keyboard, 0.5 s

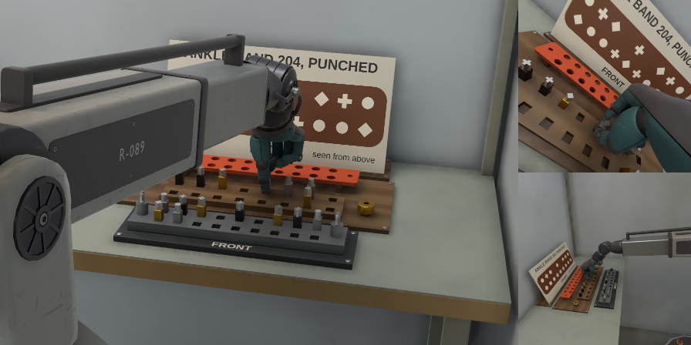R 29 573 1259, 1 100 0, 19 0 98, 0, tips 15 39 122, 16 61 122, 7 35 84, -9 30 76, -17 31 67. Base. Camera 604, 1 41 91, 100 -3 0

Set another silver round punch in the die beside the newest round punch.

> a1 r41 s1 middle 0 -2 -4 ring 0 -2 -6 little 0 -1 -7
